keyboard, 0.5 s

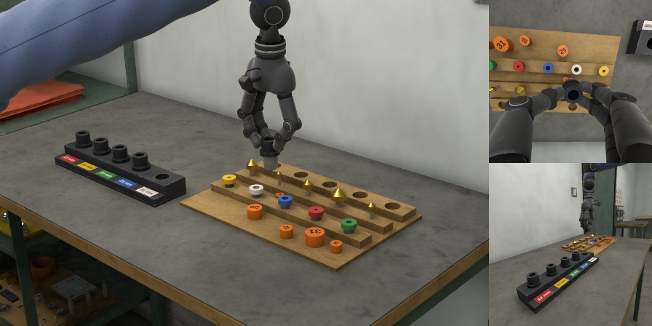R 27 604 1527, -2 100 4, -71 -5 70, 22, tips 0 -21 176, 15 24 178, -15 24 178. Camera 751, -2 39 92, 100 4 0

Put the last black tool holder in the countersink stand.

> a112 w36 x15
